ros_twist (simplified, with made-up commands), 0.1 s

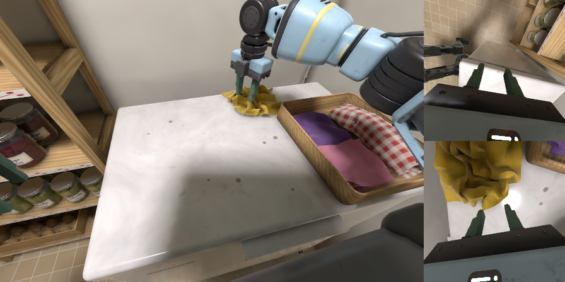R 649 -251 82, 0 1 -100, -91 -42 0, 44. L 419 262 132, 0 1 -100, 100 0 0, 44. Base. Camera 212 -21 391, 65 -18 -74, -26 -96 0

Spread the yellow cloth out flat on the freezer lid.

right_twist: {linear: {x: 0.008, y: 0.000, z: -0.013}, angular: {x: -0.01, y: 0.01, z: -0.07}}
right_gripper: {position: 0.044}
left_twist: {linear: {x: 0.000, y: 0.000, z: 0.000}, angular: {x: 0.00, y: 0.00, z: 0.00}}
left_gripper: {position: 0.044}
cmd_vel: {linear: {x: 0.000, y: 0.000}, angular: {z: 0.00}}
